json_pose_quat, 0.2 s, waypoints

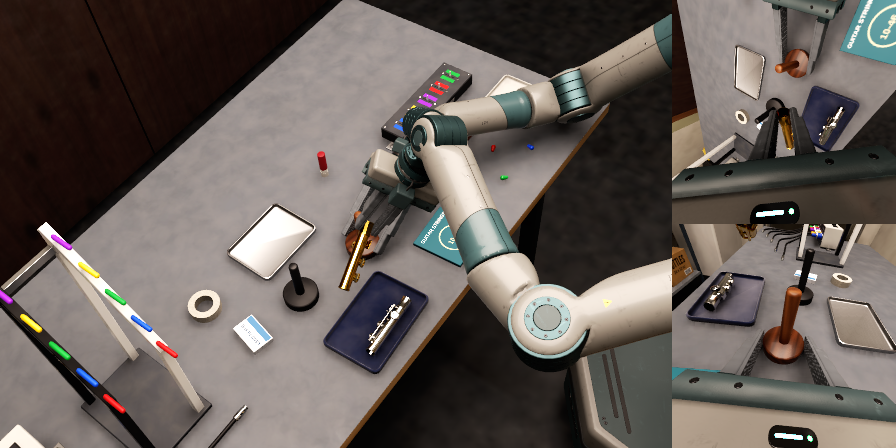R 766 -77 21, 52 69 -50, 80 -60 0, 69. L 743 3 178, 49 -3 -87, -86 16 -49, 21. Camera 657 840 1309, 10 -59 -80, -99 -2 -11
{"right": {"position": [0.766, -0.077, 0.021], "rotation": [0.224, -0.775, -0.389, -0.446], "gripper": 0.069}, "left": {"position": [0.743, 0.003, 0.178], "rotation": [0.182, -0.624, 0.739, -0.176], "gripper": 0.021}}

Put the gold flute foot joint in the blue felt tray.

{"right": {"position": [0.765, -0.077, 0.021], "rotation": [0.226, -0.773, -0.389, -0.447], "gripper": 0.059}, "left": {"position": [0.742, 0.023, 0.118], "rotation": [0.271, -0.530, 0.800, -0.081], "gripper": 0.000}}
